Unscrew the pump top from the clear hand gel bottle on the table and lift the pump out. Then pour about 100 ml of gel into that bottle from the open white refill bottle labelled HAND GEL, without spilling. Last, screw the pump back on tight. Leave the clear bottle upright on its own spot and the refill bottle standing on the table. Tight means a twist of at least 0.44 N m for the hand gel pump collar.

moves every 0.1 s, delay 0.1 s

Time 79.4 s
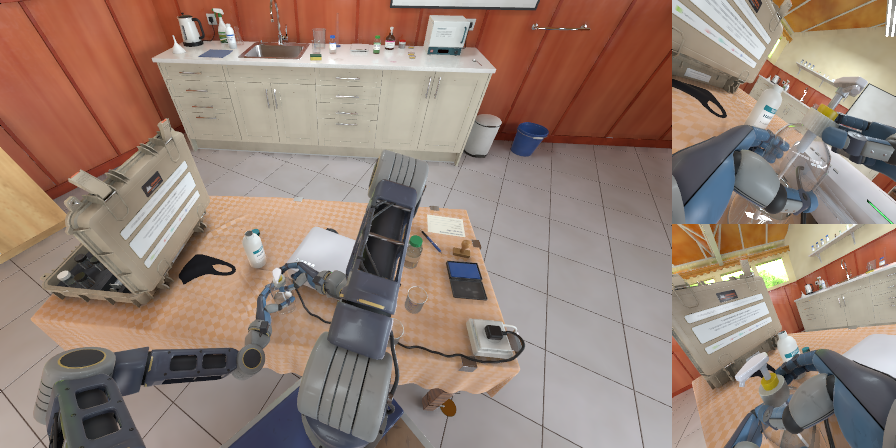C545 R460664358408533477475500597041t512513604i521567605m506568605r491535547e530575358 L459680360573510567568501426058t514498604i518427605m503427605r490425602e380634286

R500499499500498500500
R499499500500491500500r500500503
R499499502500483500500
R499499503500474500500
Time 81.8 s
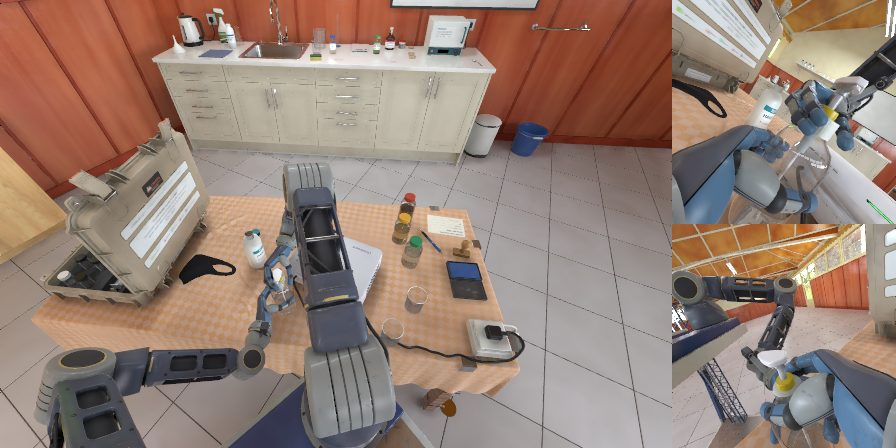C545 R461664356537540416409500460026t513519604i520557605m506558606r492533554e485582363 L460681359573510567568501426058t514498604i518427605m503427605r490425602e380634286

Rt500504500i500501499m500501499
Rt500504500i500501499
Rt500504500
Rt500503500i500501500
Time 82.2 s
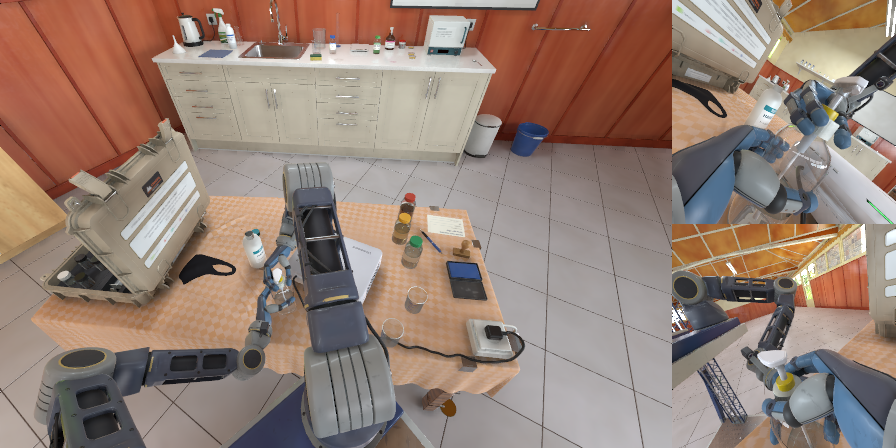C545 R461664356537540416409500460022t513523604i520556605m505559605r492534554e485582363 L460681359573510567568501426058t514498604i518427605m503427605r490425602e380634286

Rt500503500i500502500
Rt500503500
Rt500503500
Rt501509497i499496499m500495498
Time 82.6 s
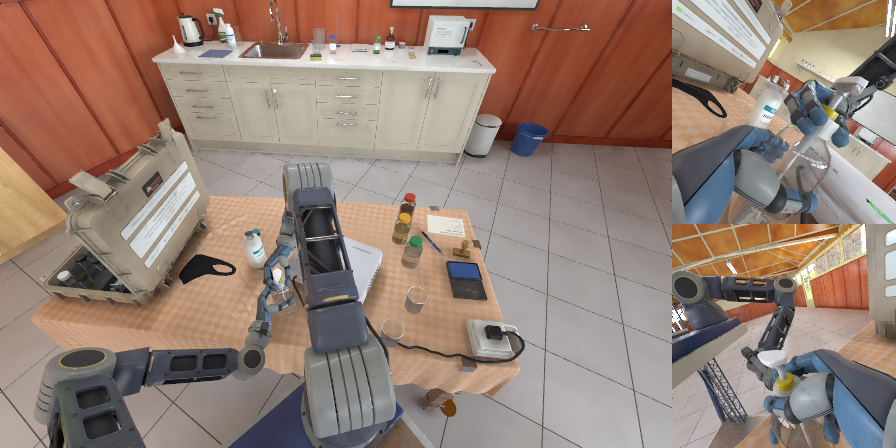C545 R461664356537540416409500459019t513527604i520558605m506560605r492534554e485582363 L460681359573510567568501426058t514498604i518427605m503427605r490425602e380634286

Rt503527487i498486496m499486494r500500499
Rt506540474i497479492m499478490r500500498
R502501497499502499500t506540471i498480492m499477489r500500498
R502501497499508499500t506540471r500500498
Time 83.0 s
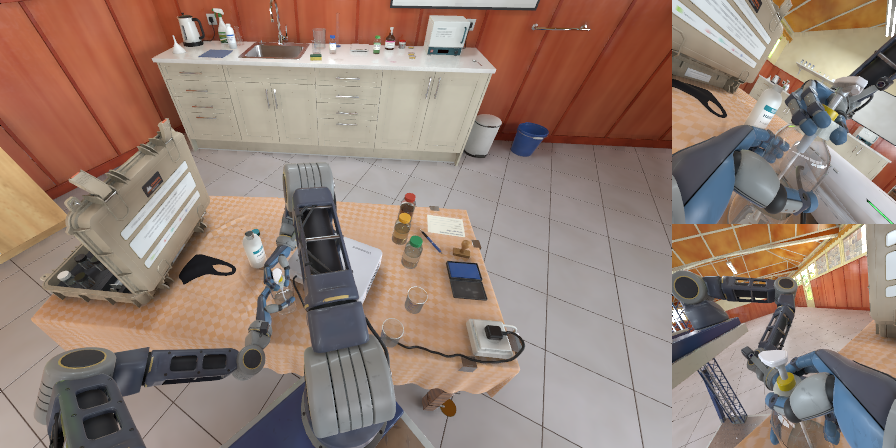C545 R461664355537540416409499459011t514531603i519552603m506556604r491535553e485582363 L460681359573510567568501426058t514498604i518427605m503427605r490425602e380634286

R502502497499515498500r500501498
R502502498499523498500i496486494
R502502498500529498500t506539472r500500499
R502503498501532498500i496486494m503478487e528485498
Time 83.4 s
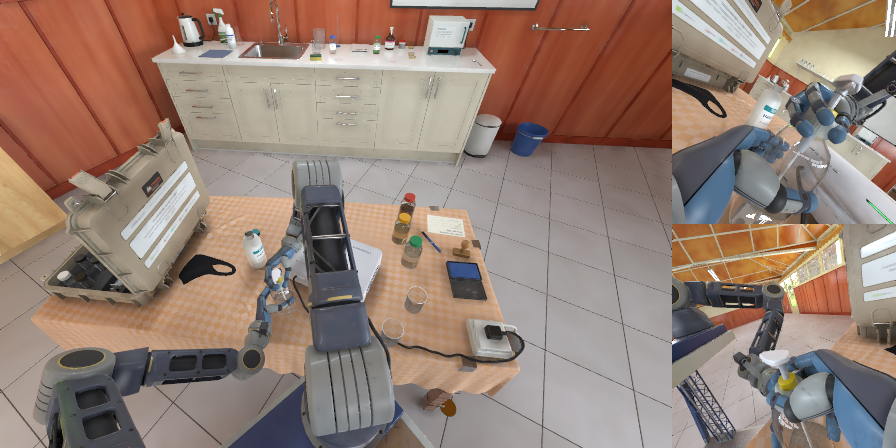C545 R460664355520539410403498478008t513532603i521550603m501556605r491539551e491580364 L459681359574510567567501426058t514498604i518427605m503427605r490425602e380634286

R501503498501532498500i498483493r500499499
R501503498500532497500
R501502498499533497500
R501502498499533498500
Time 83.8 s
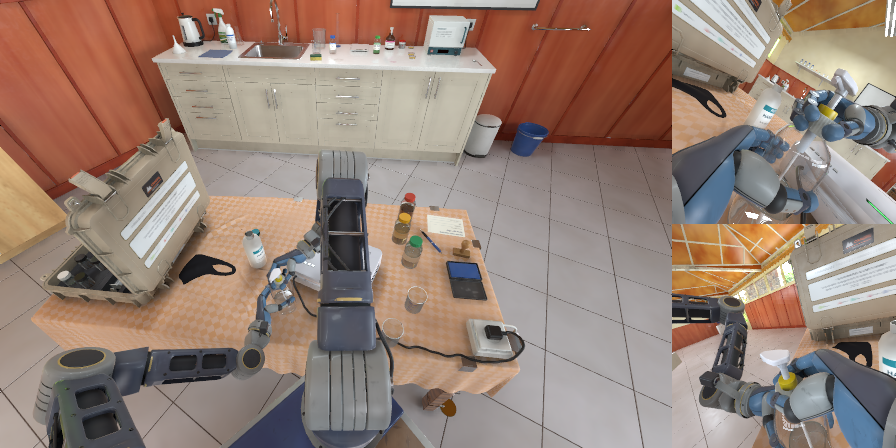C545 R459664354479539411403498522009t513532603i518552603m503555605r491539550e504574363 L460681360574510567567501426058t514498604i518427605m503427605r490425602e380634286

R501502498499531498500
R502502498498530498500
R502502499498528498500e523496494
R502502499498525498500
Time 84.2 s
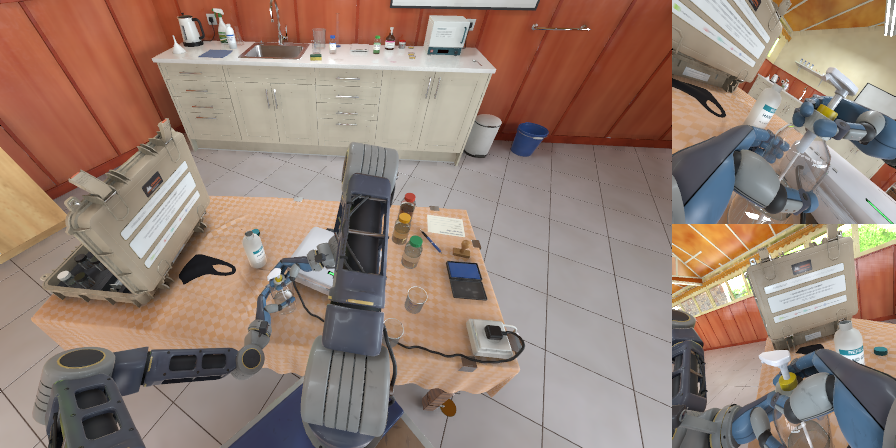C545 R457664355442539428421497562009t513532603i518551603m503554605r491540551e517570360 L460681359574510566567501425058t514498604i518427605m503427605r490425602e379634286

R502503499498522498500
R502503499497519498500t506539473r500499499
R503503499497516498500
R503503499497513499500 Lt502447484i499531494m500518496r499509500
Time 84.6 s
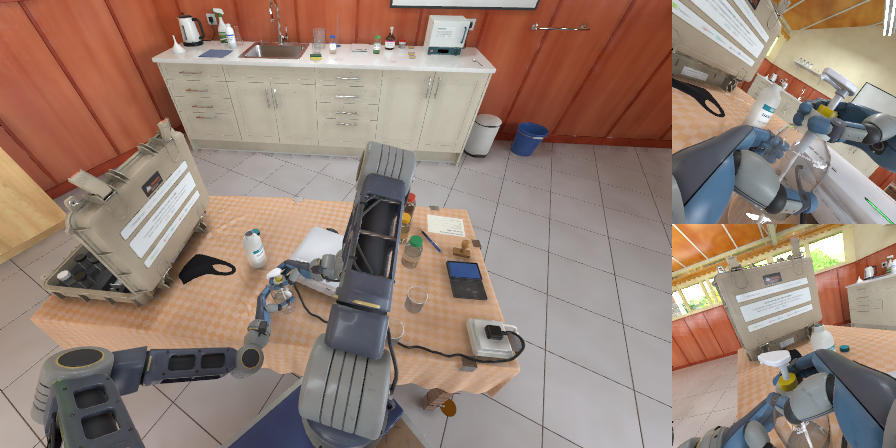C545 R456664355425540447441497581009t512531603i518551603m504554605r491540552e523570358 L460680359575510566566501425058t513498604i518427605m503427605r490425602e379633286

R503503499497510499500
hold
R503503500497506499500
hold
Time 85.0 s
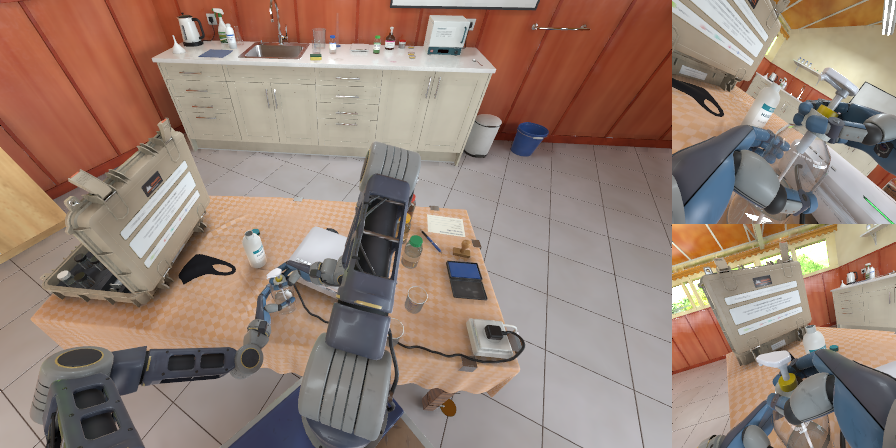C545 R456664355421540453448497585009t512531603i518551603m504553605r491541552e525570358 L460680359575510565565500424058t513498604i519428605m503427605r489425602e379633286

hold
R503503499
hold
hold
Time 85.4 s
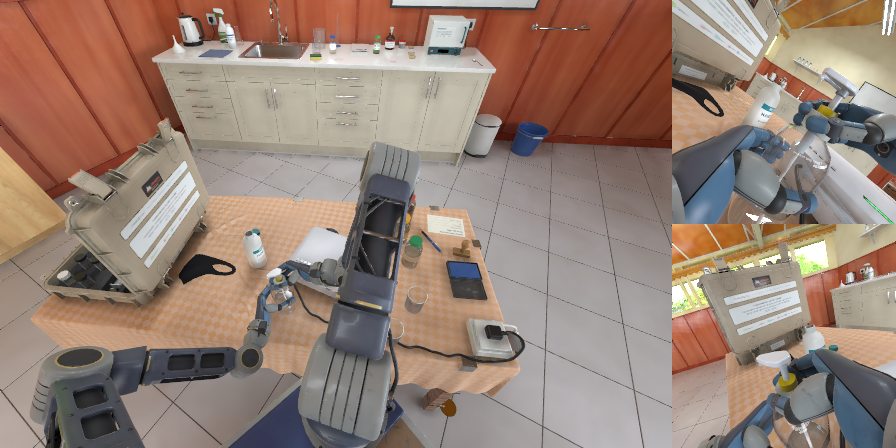C545 R456664356421540454448497586009t512531603i518551603m504553605r491541552e525570358 L460680359575510565565500424058t513498604i519428605m503427605r489425602e379633286

hold
hold
R503503500497504500500t504532482i499488495m500485490r500499500
R504502500497503500500t501512496i500496499m500494498 Lt501458492i499524497m500514498r500507500
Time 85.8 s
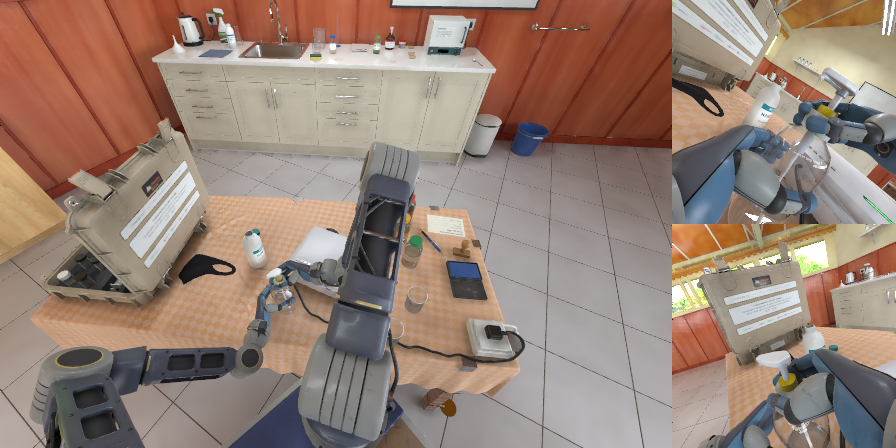C545 R456664355421540454448497586009t512531603i518551603m504553605r491541552e525570358 L460680359575510565565500424058t513498604i519428605m503427605r489425602e379633286

R504502500497503500500t500499500i500501500m500501500r500500501 Lt500485500i500508500m500505500r500502500
R504502500497503500500t500497500i499503500m500502499r500500499 L499500500t500501500i500499500m500499500r500499500
R504502500497502500500t500496500i499504500m500504499r500500499 L499499500t500503500i500497500m500497500r500497500
R504501500498500500500t501481501i500519501m500516499r500497501 Lt499504500i500495500m500495500r500495500
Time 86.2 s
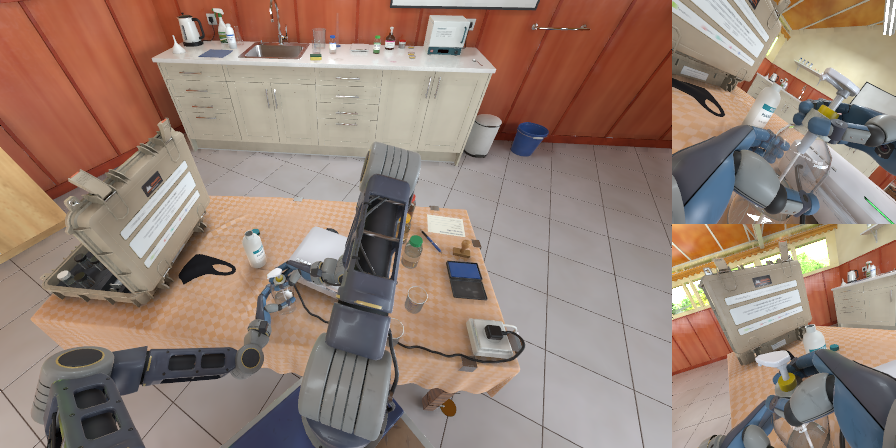C545 R456664356421539452448498585014t512528603i519554604m504556606r491541552e525570358 L460680360575510566566500425061t514500604i519427605m504426606r490425602e379633286

R504501500t501473500i501527500m501522498r501495503 L499498499t499512498i499487500m500484500r500486500
R503500500499500500500t501481501i501516501m502520498r501495502 L500497499m500486500r500488500
R502499500499499501500t500493500i501503500m502507499 Lt500505499i499492498m500491499
R502499500499498501500m501498501r500497501
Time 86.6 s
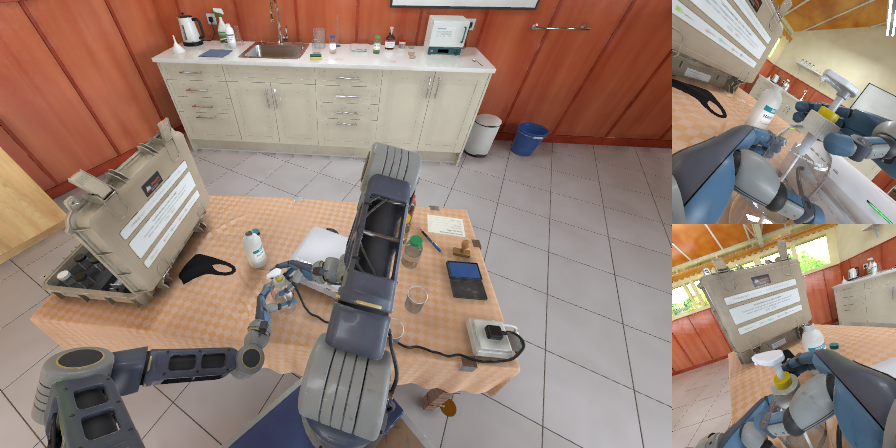C545 R458664356422538451446499584060t513505604i519577605m505577604r491536555e525570358 L459680360573510567567500426080t513512603i518413605m504412606r490412603e379634286

R503499501m500495501r500498501 L500498499t500498501
R505497502r500499501
R510495505 L498498497
R514493508 L495498495
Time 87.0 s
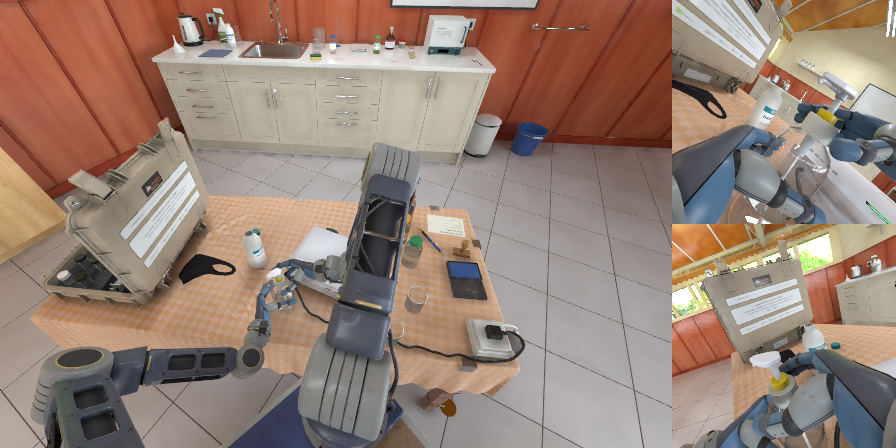C545 R459663357422537449445500583057t512505604i519574605m505574605r492533555e526570357 L459679359573510567568500426080t513511603i518414605m504410605r490410602e379633286

R517490510 L491498491
R521487512 L487498486
R524483513 L483496482
R526480513 L480494480
